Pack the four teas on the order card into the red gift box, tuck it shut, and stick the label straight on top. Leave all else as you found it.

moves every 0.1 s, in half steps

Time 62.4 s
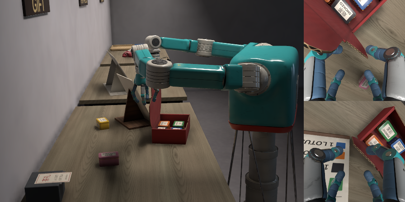C515 R504611754506600492482493402054t500466623i535500623m500534623r466500623e570568778 L491610679508600506599493485055t500534623i535500623m500465623r465500623e506567607

R504514499t500512500i487500500m500488500r512500500 L506516498t500488500i488500500m500513500r512500500
R506514498t500512500i487500500m500488500r512500500 L504516499t500488500i487500500m500513500r512500500
R506514498t500512500i487500500m500487500r513500500 L504514499t500488500i487500500m500513500r512500500
R506512498t500505499i494500499m500494499r506500499 L506512500t500490500i488500500m500512500r512500500
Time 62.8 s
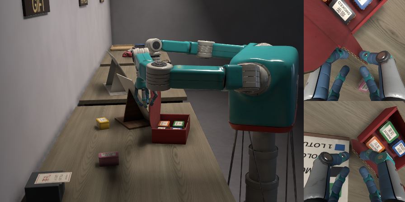C515 R505614753506599492482493402030t500479623i522500624m500522624r478500624e570570779 L492614679508600506599493485030t500521623i523500624m500478624r477500623e506570606

R504510499t500508497i488500495m500488495r512500495 L506510498t500494498i490500496m500510496r509500497
R504508499t500515492i477500488m500478488r522500488 L506506498t500486493i479500489m500521489r520500490
R504504499t500522487i469500480m500470480r530500480 L504502499t500486492i480500487m500521487r520500488
R504498499t500517490i476500484m500478486r522500486 L504500499t500489494i486500492m500514492r515500492
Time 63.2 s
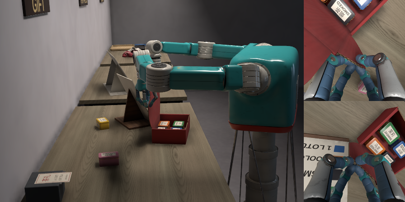C515 R505616753506599492482493402003t500490619i511500620m500507617r496500616e571571779 L492616679508600506599493485002t500512621i508500618m500497616r490500619e506571606

R506496498t500509495i483500490m500489494r508500495 L506498498t500489493i488500492m500509494r513500492
Rt500507496i485500491m500491495r506500497 L506498498t500488494i487500493m500507496r513500492
R504496499t500506497i486500492m500491496r505500497 Lt500489494r513500493
R506498498i487500493m500492496r505500498 L504498499m500506497
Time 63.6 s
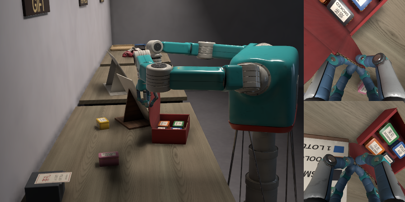C515 R506616753506600492482493402004t500490620i512500620m500508618r495500617e571571780 L493616679508600506599493485001t500512621i509500619m500498616r491500619e506571605

R506498498t500506497m500493496r504500498 L506498498
Rt500505497i488500494m500494497r503500498 Lt500490495i489500494m500504498r511500494
R504498499500502500500t500504498i489500495r502500499 L504498499t500491495i490500494m500503498r510500494
R506498498500508500500i490500495m500496498 L506498498500492500500t500492496i491500495m500502499r509500495
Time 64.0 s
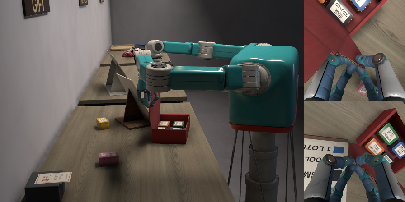C515 R507616753505599492480493402005t500489620i512500621m500508618r494500617e572571781 L494616679508600506599493486001t500512621i509500619m500498616r491500619e506571605

R508498498500516500500i491500495r501500499 L508498498500484500500r508500495
R510498499499526498500t500503498r501500499 L510498497499476498500i492500496m500501499r508500496
R512498498499532498500t500504497i489500494m500495497r503500498 L512498498499468498500t500493496r507500496
R513498496499536498500t500505497i488500494m500494497r504500498 L514498498502464499500i493500497m500501500
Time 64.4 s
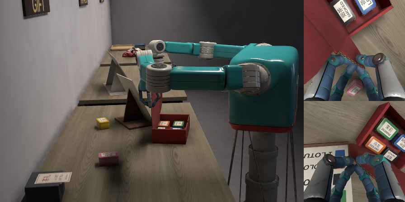C515 R509616753505599491461493408005t500489620i513500621m500508618r494500617e573572783 L496616678508599507599492507002t500512621i509500619m500497616r490500620e506571604

R513498496499538498500t500507496i486500492m500492495r506500496 L516498497502462499500m500501500
R513498494499538498500t500508496i484500491m500491495r507500496 L515498500499462498500t500493497r506500497
R513498494498538501500t500509495m500490494r508500495e513498515 L515498502499462498500m500501500
R514498491498538501500t500509496i483500491r508500496e513498515 L515498502502462499500t500494497i494500497m500499500
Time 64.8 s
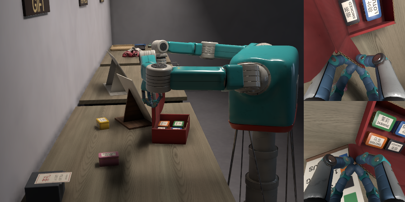C515 R511616752503599489439493421004t500490620i513500621m500507618r495500617e576572786 L498616678507599509595491531002t500512622i509500620m500497617r490500620e506570602

R515498489498538501500e513500515 L517500501502462499500t500493497i493500497m500501500
R514498490498538501500 L518500503502464499500t500494497i494500497m500500501r506500497
R512498490498538501500t500507496i485500492m500492496r506500497 L516498504501464502500i495500498m500499501r505500498
R513500488499538502500t500505497i487500493m500494497r504500498 L516500504501462504500t500495498i496500498r504500498
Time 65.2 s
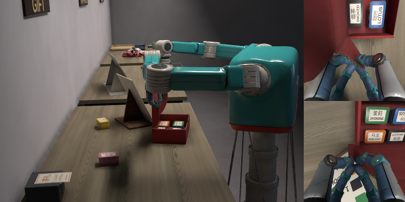C515 R514616751499599488419492441003t500490620i513500621m500507618r495500617e579572789 L501616679503599512582491556002t500512622i509500620m500497617r490500620e506570601

R515500487499538504500t500504498i489500494m500495498r503500499 L518500505503462503500m500498501r503500499
R515500487497538505500t500503498i490500495m500496498r502500499 L520500504503464503500t500496498i497500498m500497501
R513500488497538505500i491500495m500497498r501500499 L518502505503464503500t500496498i498500499m500497502r502500499
R515502487497538505500t500502499i491500496m500498499r500500499 L519502507504464505500i499500499m500497502
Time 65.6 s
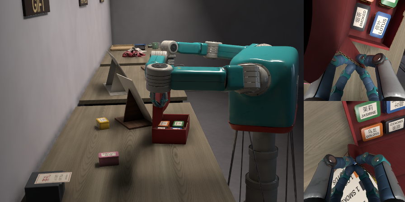C515 R517617748491599489405488470004t500490620i513500621m500508619r494500618e582573792 L505616680496599514561491579005t500513622i509500620m500494619r490500620e506570600

R514502485496536507500i492500496 L519502507506464505500t500497499i499500500m500497502r501500500
R514502485496536507500i491500496r501500500 L521504506506464506500
R515504487497536509500t500503498m500497498 L521504506507466508500
R516504485495536512500t500504498i489500495m500496498r503500499 L521504508507466508500i499500500
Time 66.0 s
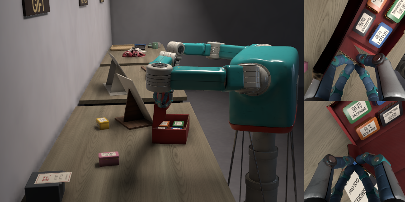C515 R521618745482598490402481497005t500490620i513500621m500508619r493500618e586574795 L509617682486598517538490592008t500513622i509500621m500492620r490500620e506570601

R516506485496534514500 L523506508507466510500t500497499r499500501
R519508486495532516500 L527510506510468514500t500498499i501500500m500499501
R523512487496530520500 L529514506512472517500m500498501r498500501
R526518488497526526500i490500496 L532518503511476522500
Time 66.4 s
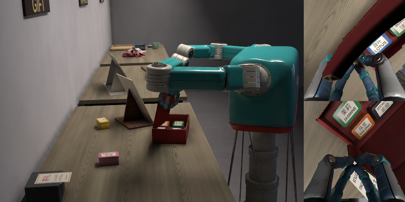C515 R525620742466594493407468520004t500490620i513500621m500508619r494500618e590576799 L514619683471594519517485597009t500513622i510500621m500491621r490500620e506570604

R528522489497522530500 L534520500512480526500t500499500i502500501m500498501r497500502
R529526491497516532500t500503499i491500496m500497499r501500500e535526519 L535526500513484528500t500498499r497500501e502510533
R527530492500510534500e534528517 L535530498511490530500t500497499i499500500m500501500r499500501
R525532494502506535500m500498499 L530532497508496533500i499500500
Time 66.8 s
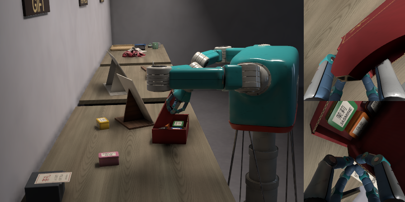C515 R531626739444582496421447530005t500490621i513500622m500508620r493500619e598581803 L520625683449583523511480597011t500514623i511500621m500490621r491500620e506573611

R526534496504502534500t500502499i492500497r501500500 L530534497506500534500r498500501
R522532497506500532500t500501499i493500497m500499499r499500500 L526532496506500532500m500499500e509516556
R518528499504500528500t500501500i494500498m500500499r499500501 L520530496504500528500t500498499i501500500r497500501e511500557
R512520498505500522500t500501500m500501500r498500501 L513520496504500520500i502500501m500498501r496500502e512496546
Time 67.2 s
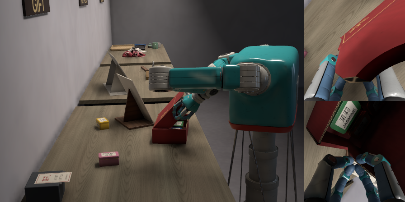C515 R535632739427568499434430528006t500489621i514500622m500509619r492500620e605592805 L525632683431568526516479596011t500514623i510500621m500490621r491500620e508576622

R508514498502500514500m500499500r499500500 L510512497502500512500e507496531
Rm500499500 L506506498500502506500e505500517
R500500500501500502500i495500497m500500501 Le502500506
Rt500501500i495500498r499500501 L502500499500500500500
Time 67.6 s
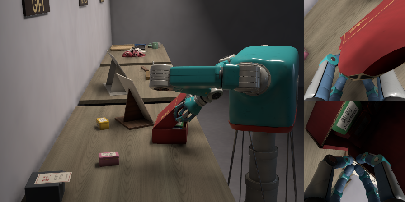C515 R536633739424564499438427527007t500489622i514500622m500509620r491500619e607595805 L526633682429565527518479596012t500514623i512500622m500489622r490500621e509575626

Ri496500498m500501501
Rt500499500m500502501r498500502
Rt500486505i510500504m500515506r485500506
R502496501499500498500t500463507i537500506m500542507r458500507
R507492502498500492500t500449504i551500502m500557502r442500502 L500498500
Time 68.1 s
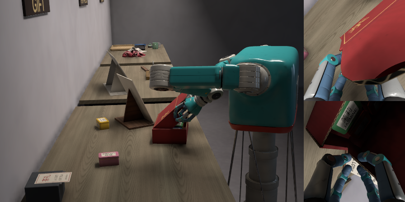C515 R536633739424565499437427527031t500478626i523500626m500522626r478500626e608595805 L526633682429565527517479596012t500514623i512500622m500489622r490500621e509575626

R513488502497500484500t500452498i550500497m500550497r450500497 Lt500498499r497500501
R523478508496500474500t500469494
R533472513496500466500t500484495
R532478522494500466500m500506498
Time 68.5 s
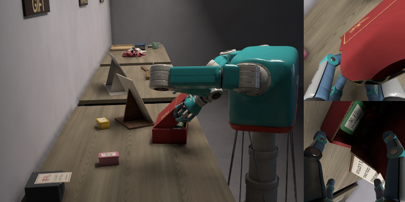C515 R541630741437578497425440529126t500429624i571500624m500570624r430500624e607586807 L526633682429565527517479596012t500514623i512500622m500489622r490500621e509575626

R526486532495500470500 Lt500497499i499500500m500501500r498500501
R519494542496500472500t500500499 Lm500501499
R517496543496498474500t500501500r499500500
R521478514504490478500
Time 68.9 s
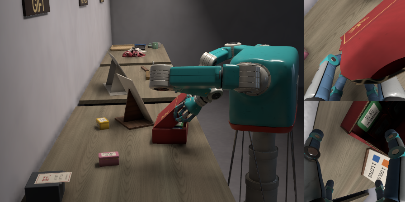C515 R546628749455589494414459530126t500427623i573500623m500573623r428500623e614577809 L526633682429565527517479596011t500514623i511500622m500490621r490500621e509575626

R523454480511480482500e473458494 Lt500498499m500499500
R521442454514474485500 Li501500500m500499501r497500501
R514440443515472487500
R500440437515470489500
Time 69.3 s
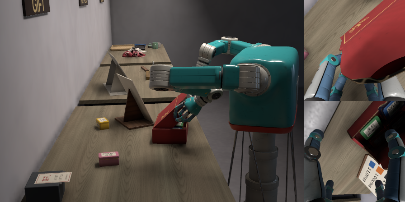C515 R550617741467594496406468510126t500427623i573500623m500573623r427500623e604569806 L526633682429565527517479596012t500514623i511500622m500489622r490500621e509575626

R483440436516468491500 Lr498500501
R469442438516468497500 Lt500497499i499500499
R458446444513468502500 Lm500501499
R449454449514468506500
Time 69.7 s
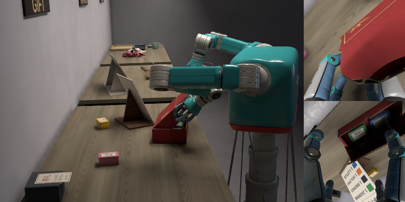C515 R545606729471596499405471487126t500427623i573500623m500573623r427500623e587561795 L526633682429565527517479596012t500514623i511500622m500489622r490500620e509575626

R442462455516470510500
R440472460514472512500
R439478464515472516500
R440490468516474518500 Lr499500501
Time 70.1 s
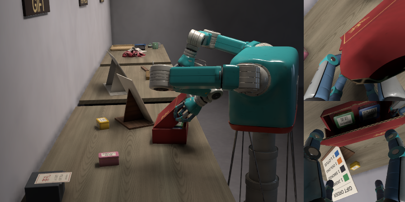C515 R532599720464593503413467462126t500427623i573500623m500573623r427500623e576557784 L526633682429565527517479596011t500514623i511500621m500490621r490500620e509575626

R445502471514476519500
R461518476514478519500
R482530481513482517500 Lr498500501
R497530484510486512500
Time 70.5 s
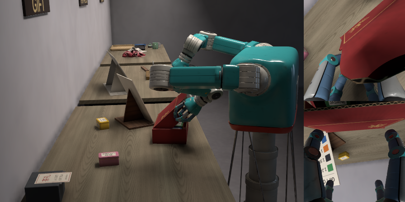C515 R521603713450586506428462442126t500427623i573500623m500573623r427500623e572559778 L526633682429565527517479596011t500514623i511500621m500490621r490500621e509575626

R507522488507490508500
R506512494504494505500
Re499496498
Li500500501
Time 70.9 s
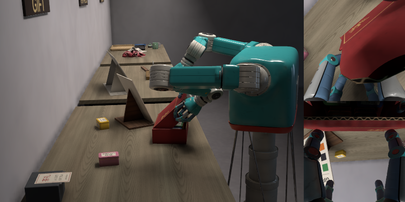C515 R521606712446584506433461437126t500427623i573500623m500573623r427500623e571560778 L525633682429565527517479596011t500514623i511500621m500490621r490500621e509575626

hold
Lt500498500i501500501m500499501r497500502
L502498499t500509502i512500503m500487504r485500504e501496504
R502496499 L503498497t500527503i534500504m500465505r464500505e500482506
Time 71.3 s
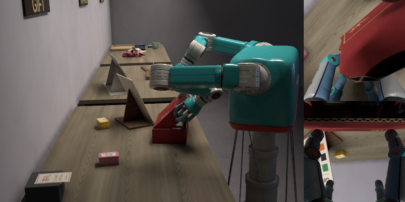C515 R521606712446584506433461437126t500427623i573500623m500573623r427500623e571560778 L525633682429565527517479596012t500514623i511500622m500489622r490500621e509575626

L506494494498500492500t500545500i547500502m500456503r455500504e498468499
L512486492497500482500i541500499m500459499r456500500e496458489
Re500500500 L518478484495498470500t500524497r472500497e494458466
L524472476492500461500m500487497r486500497
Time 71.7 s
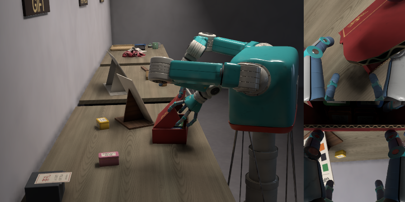C515 R521606712446584506433461437126t500428623i573500623m500573623r427500623e571560778 L527631681435572526515479597096t500556625i554500625m500447626r447500625e508567623

L522476468492500461500r495500498
L514486462493500464500
L505494455494500468500
L494496447496500472500
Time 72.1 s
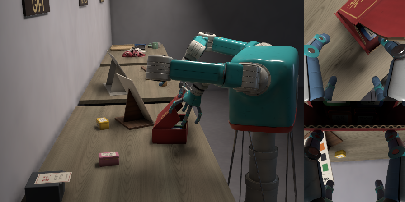C515 R521606712446584506433461437126t500428623i572500623m500573623r427500623e571560778 L531628672461590521509481598109t500561623i561500624m500439624r438500623e507563607

R504500499 L468486449497496482500
R508502500 L439474458498492494500
R515508500 L418474477501490498500
R518512499i501500500 L406480495501488498500
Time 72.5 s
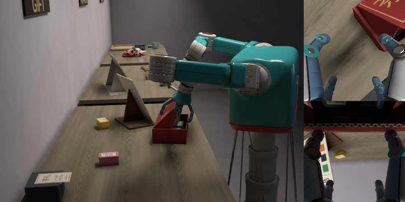C515 R522607712446584506433461437126t500428623i572500623m500573623r427500623e571561778 L519624663469593519502481598109t500561623i562500624m500439624r438500623e509560587

R520516498t500499500 L403490519499486498500e501494491
R524520497 L407500539500484500500
R527524498 L416508555502482499500
R529526498 L425516563501482498500
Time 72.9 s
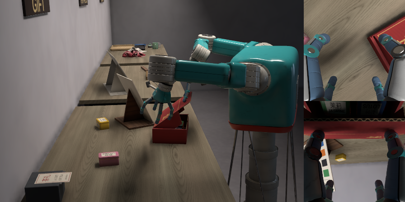C515 R527612711446584506433461437126t500428624i572500624m500573623r427500623e571563779 L499624670468594516490480597109t500561623i562500624m500439624r438500623e508561591

R529530498t500498499 L434520570501480498500
R526534496i502500499 L442524578504478499500
R524534497 L452530584504476499500
R524534497t500497499 L460532588501476498500
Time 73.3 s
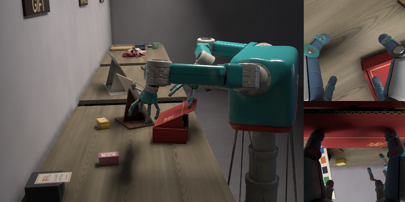C515 R532618711446584506433461437126t500428623i572500623m500573623r427500623e571568779 L487629685469594513476479595109t500561623i562500624m500439624r438500623e506568609

R522536497 L473534590501474498500
R518536499 L485536586504472499500
R514532498i499500500 L496534576504474501500
R514530498 L505530565502478501500
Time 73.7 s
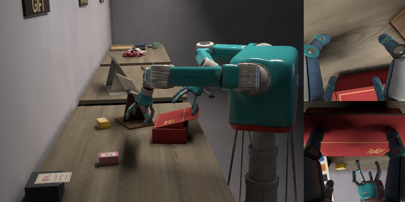C515 R536626710446584506433461437126t500427623i574500623m500573623r427500623e570573779 L481638704470595508457479588109t500561623i562500624m500439624r438500623e511575632

R512526498 L513524550502482499500
R508520498 L518520538502484499500
R506514498 L525514526502486499500
R504508499e499500496 L528508517500488500500
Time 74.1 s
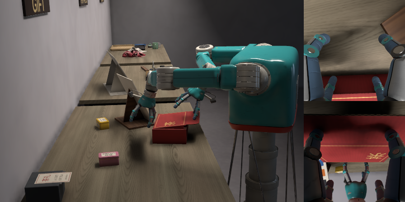C515 R538633710446584506433462437126t500427623i572500623m500573623r427500623e570577778 L485644715470595504444478580109t500561623i562500624m500439624r438500623e516579643

R502502499 L519502507
hold
L502498499
hold
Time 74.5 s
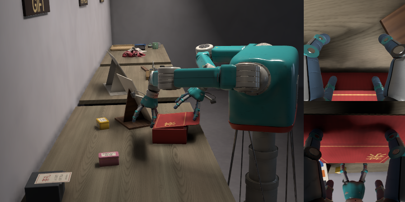C515 R538633710446584506433462437126t500426623i572500623m500573623r427500623e570576778 L487645716469595503441478578109t500561623i562500624m500439624r438500623e517580644

R502500501501502502500
R511516501500512500500t500501500
R518532503499524496500
R521534506494534495500
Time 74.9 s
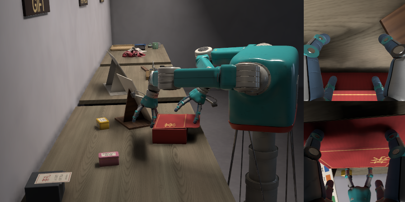C515 R540638711449585512425462446126t500428623i572500623m500573623r427500623e569580776 L487645716470595503441478578109t500561623i562500624m500439624r439500623e517580644

R522530510489538497500 Lr499500501
R521528513482534503500t500499500
R519526513480524508500i501500500
R509526510480506510500
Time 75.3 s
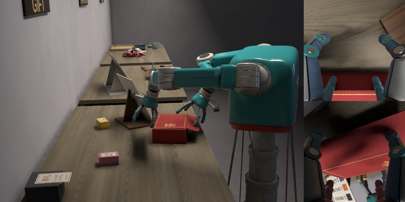C515 R544643713449585510417454470126t500427623i572500623m500573623r427500623e572589778 L487645716470595503441478578109t500561623i562500624m500439624r438500624e517580644

R500522506483490512500
R490512501492480515500
R486504496501474516500 Lr501500500
R484500495505474515500 Lr501500499
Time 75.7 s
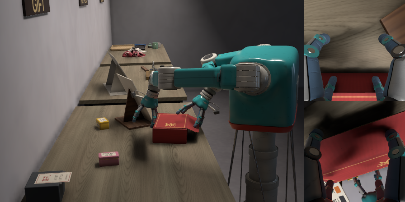C515 R542645713440580496427443461126t500425622i573500623m500573623r427500623e579591786 L487645716469595503442478578109t500561623i562500624m500439624r439500624e517580644

R480496496504478513500e505488509
R477492499502484512500t500503501e505486509
R473486502501488510500t500506502i501500500 L504498501502500499500r497500499
R471476502497490505500t500508504 Lr494500499
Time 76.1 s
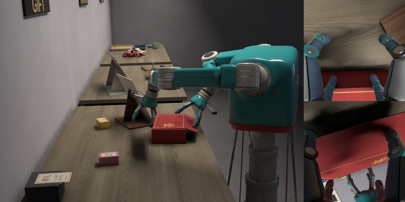C515 R539644712437577489434440455126t500419619i573500623m500573623r427500623e580589788 L486644716469595504441477577109t500561623i562500624m500440624r445500624e517580644

R470466503495490497500t500512505 Lr491500498
R468458504495490491500t500515507 Lm500498499r489500498
R467454502495490489500t500519509 Lr486500497
R463458501492488488500t500521509 Lm500497499r484500496
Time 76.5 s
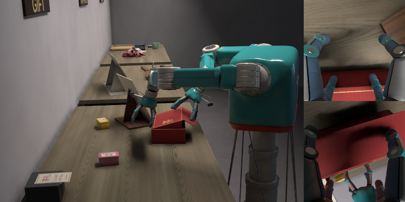C515 R534637713447583482430445454126t500421620i573500623m500573623r427500623e581579791 L486644716469595504441477577108t500561623i562500624m500440623r447500625e517579644

R465464500490484488500t500521508 Lr482500496
R475474499492488494500t500518506i499500500 Lm500496499r481500495
Rt500513504 L509502501r483500496
Rt500508502 Lr487500496
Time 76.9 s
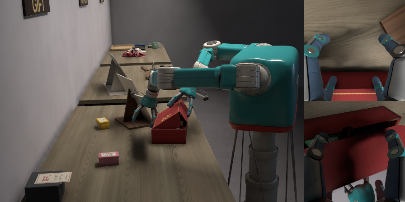C515 R531634713453585476429447453125t500435626i572500623m500573623r427500623e582574792 L487644716469595504441478578109t500561623i562500624m500439623r438500623e517580644

Rt500504501 Lm500497499
Rt500502501
Rt500500501 Lr490500496
Rt500499500 Lm500498500
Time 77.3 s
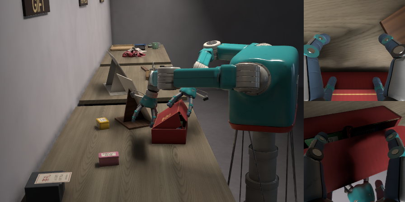C515 R531634713452585476430447453126t500433626i572500623m500573623r427500623e582574792 L487644716469595504441478577111t500561623i562500624m500437623r436500623e517580644

R488494502496496501500t500499500 Lr492500497
R475496508494494502500t500499499 Lm500499500
R472496511498500499500t500499499 Lr493500498
R480496508503510495500e485484486
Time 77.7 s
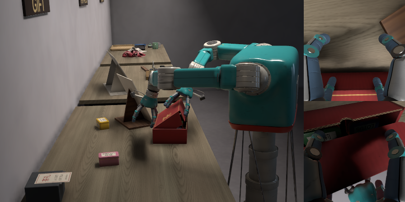C515 R527634714454585473429447454126t500429624i572500623m500573623r427500623e582574792 L487644716469595504441478577112t500562623i562500624m500437623r435500622e517580644

R490498503511518496500t500500499e474486477 Lm500501500r494500498e501496502
R499502502520524496500t500499500 Lr495500499
R507510502523524499500i496500502 Lr497500499
R515520500521522502500t500498500i494500503 Lm500501501r499500500
